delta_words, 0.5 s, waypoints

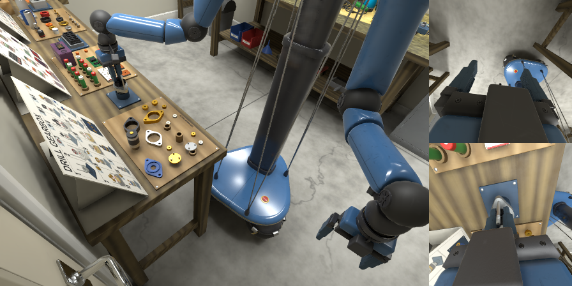R -364 590 854, 0 100 0, 75 0 66, 14. L 346 560 183, 0 100 0, -79 0 61, 94. Base. Camera 1484, 6 75 66, 100 -7 0

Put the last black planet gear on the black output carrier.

R right 0 tipaway 0 open 15 L right 0 B500500500
